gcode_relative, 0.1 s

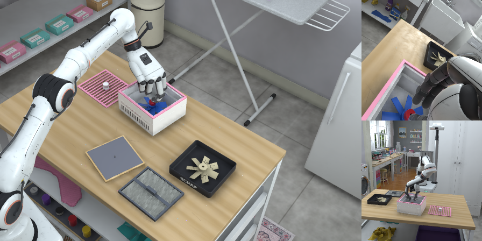R 757 140 104, 1 -1 -100, 1 -100 1, 20, tips 23 46 177, 34 85 177, 8 90 178, -14 61 79, -31 59 72. Base. Camera -117 -863 1318, 50 49 -71, 73 -68 6

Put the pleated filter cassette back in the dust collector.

G91 G1 X-5.6 Y-6.7 Z13.4 A0.1 B-0.1 C3.1 S27.7
M100 (middle) 1.0 0.0 0.0
M100 (ring) 0.0 -1.6 3.4
M100 (little) 0.1 -0.8 2.0
